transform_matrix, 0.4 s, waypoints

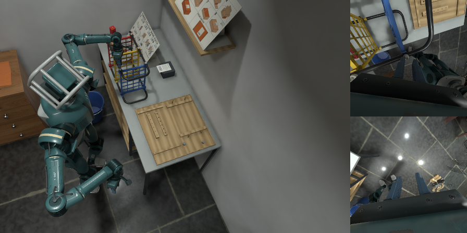R 367 -345 366, 3 -27 -96, -16 -95 26, 36. L 192 501 382, 12 -24 -96, 3 -97 24, 20. Base. Camera 537 -702 1854, 6 51 -86, 98 13 14
right matrix: 0.987 -0.156 0.028 0.367 -0.143 -0.953 -0.266 -0.345 0.068 0.258 -0.964 0.366; gripper: 0.036
left matrix: 0.992 0.028 0.120 0.192 0.057 -0.969 -0.240 0.501 0.110 0.245 -0.963 0.382; gripper: 0.020
base: 0.000 0.000 0.000

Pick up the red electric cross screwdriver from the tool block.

left matrix: 0.942 0.324 0.093 0.182 0.337 -0.906 -0.256 0.474 0.001 0.272 -0.962 0.397
